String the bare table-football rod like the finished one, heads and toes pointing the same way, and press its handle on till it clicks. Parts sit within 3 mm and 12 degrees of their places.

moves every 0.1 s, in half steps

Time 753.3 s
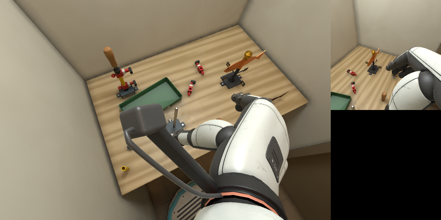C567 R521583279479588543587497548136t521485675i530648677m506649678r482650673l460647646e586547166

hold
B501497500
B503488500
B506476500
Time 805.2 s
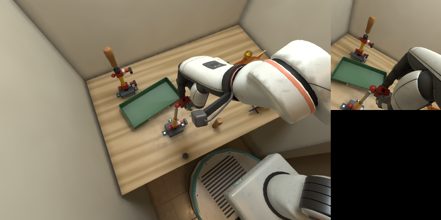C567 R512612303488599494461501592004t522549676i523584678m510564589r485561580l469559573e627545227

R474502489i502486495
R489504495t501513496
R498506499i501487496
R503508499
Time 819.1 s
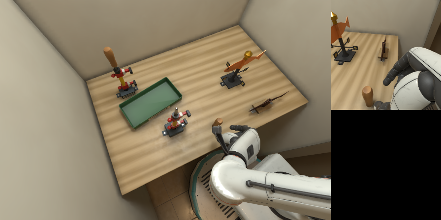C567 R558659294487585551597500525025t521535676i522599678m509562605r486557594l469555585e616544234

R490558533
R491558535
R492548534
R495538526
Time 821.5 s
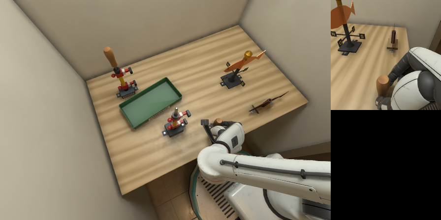C567 R556675304487585551597500525004t521546676i522582678m509561601r486557590l470556581e598545239

R500472500t505541483m500500495r500500496
R494446499500498500500i508460480r500501496l501501497
R478428495500490500500m500500496r500501496l500501497
R463420491503484499500t507540483m500500496r500501496l500501497
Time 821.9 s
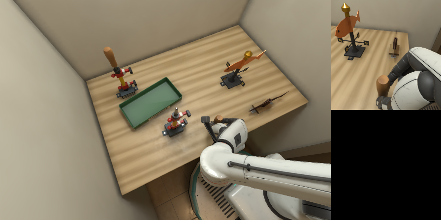C567 R553665303485585550596500529005t520546676i523583678m509562596r486558585l470557577e606544237

R451416488503480499500
R446418488500480500500m500500496r500501496l500501497
R445418487500480500500
R443416485502478501500m500501497r499501497l500501498
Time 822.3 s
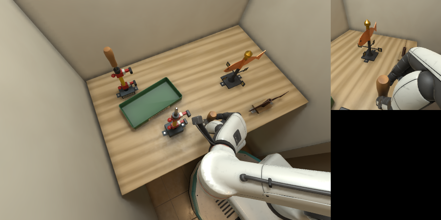C567 R540645300477585547590499544005t520546676i523583678m509562591r486559581l469559573e615543234

R443416485502478501500m500502498r499502498l500501499
R445416485499478502500
R445416485499478502500
R446418484502478501500
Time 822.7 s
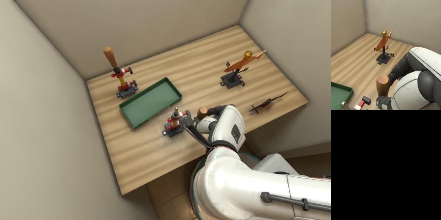C567 R527627296470586542581500558006t520547676i523583678m509564590r486560579l469560572e620544234

R448420484502478501500
R452424486501478503500
R461434490501482503500
R473452491502488501500
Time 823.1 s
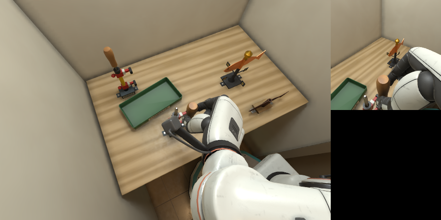C567 R517612293464585538572500569006t520547676i523583678m509564590r486560579l469560572e621544234

R485476494
R496492498499496502500t508540483i508460480m500500499r500501500
R501500503499498502500
hold
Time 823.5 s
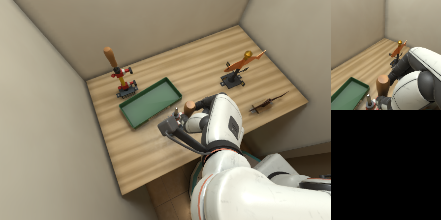C567 R516610293463585537571500571006t521546676i522583678m509564589r486561580l469560572e621544234

hold
hold
R489500515
R477502529502500501500
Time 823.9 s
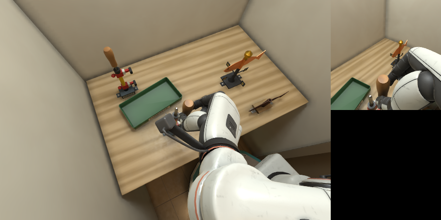C567 R514610295463585537571500571006t521546676i522583678m509564589r486561580l469560572e620544234

R472504536
R473502532503500499500
R482502523
R490502513
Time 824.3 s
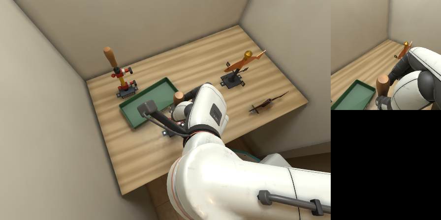C567 R509611301464585538571499571006t521546676i522583678m509564589r486561580l469560572e613543235

R498506506
R501508503
R504508502
R502508501
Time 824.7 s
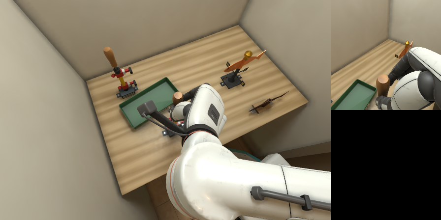C567 R508613301463585538571499571006t521546676i522583678m509564589r486561580l469560572e612543235

R503508499
R503510499
R502512501
R502516501
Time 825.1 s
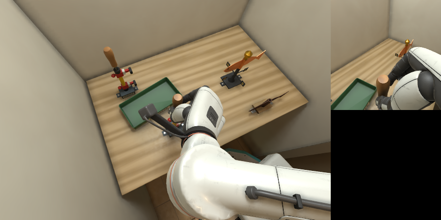C567 R508616301463585538571499571006t521546676i522583678m509564589r486561580l469560572e612543235

R502520501
R502524501
R502522501
R502518501
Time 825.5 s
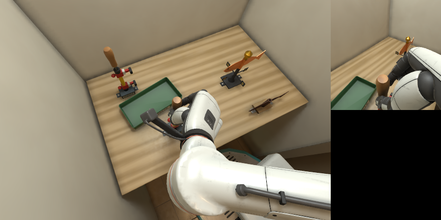C567 R508621301463585539571498571006t521546676i522583678m509564589r486561580l469560572e611544235

R504516500
R502516501
R502518501
R501522503
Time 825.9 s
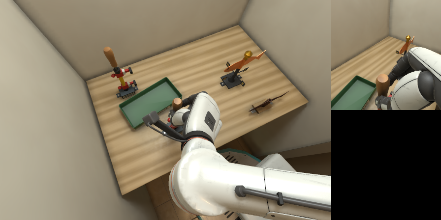C567 R509622301463584539571499571006t523546676i522583678m509564589r486561580l469560572e611543235

R501526503
R499526502t503540483i508460480
hold
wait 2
R499512502
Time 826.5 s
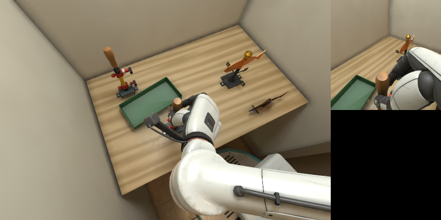C567 R509623301462584539571499571006t525546676i523582678m509564589r486561580l469560572e610544235

R501506503
R501500503
R499496502
R499494502
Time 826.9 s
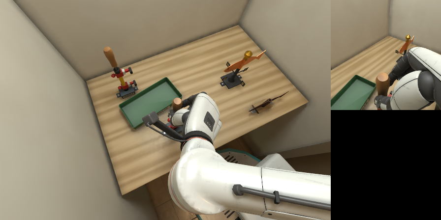C567 R509623301463585539571498571006t525546676i522582678m509564589r486561580l469560572e610544235

R501492503
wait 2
R502492501t501521493i504479492
R502490501t501500500i500499500
Rt500499500i500501500
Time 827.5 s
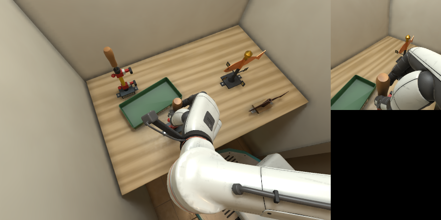C567 R509623301464585538571498571007t524545676i523583678m509564589r486561580l469560572e610544235

R505488498t500499500i499501500
R516478487t501499499i500501499
R530470476t500498499i499502499
R551476463t499493500i499510500m500499506r500499502l501497503
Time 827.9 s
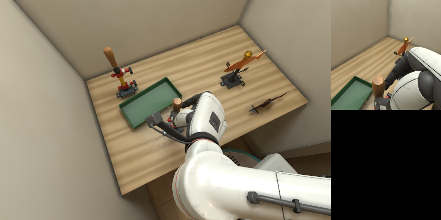C567 R511618298463585538571499571010t525543676i522585678m509564589r486561580l469560572e615543235

R564492456t498488500i499516500r500497509l500498504
R560498460t498490501m499498511r500499507l501497508
R545500471t498495500m499500506r500499504l501499505
R523502486m499501506r500500503
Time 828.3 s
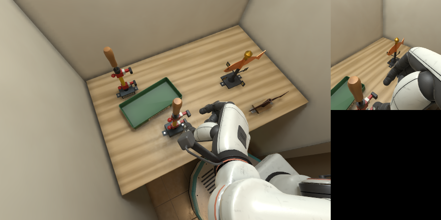C567 R523617290463584539570499571029t522532676i521601678m509562599r486559587l469556579e628545234

Rt499500500m500500503l500500502
R502502501m500500503r500500503l500500502
Rm500500503r500500503l500500502
Rm500500503r500500503l501500502
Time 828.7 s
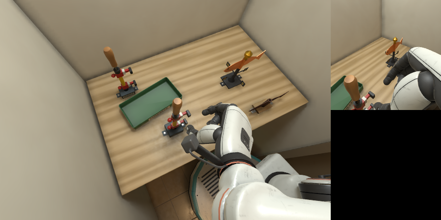C567 R524617289463585539571498571029t522531676i521602678m509562602r486558590l469556582e628545234

Rm500500503l501500502
Rr500499502l501500502
Rl500499502
Rm500500501r500499501
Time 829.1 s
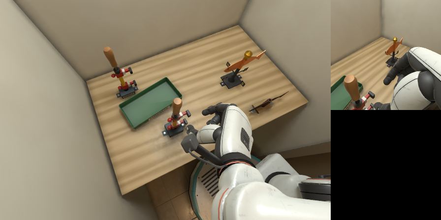C567 R524617289463585538571498571029t522531676i521602678m509562605r486558593l470556584e628545234

hold
hold
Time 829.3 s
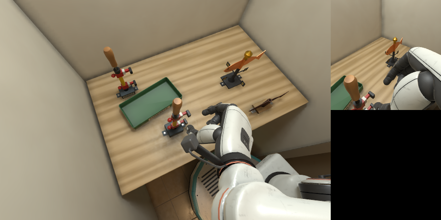C567 R524617289463585538571498571029t522531676i521602678m509561605r486557593l469555585e628545234

Rl501500500
done
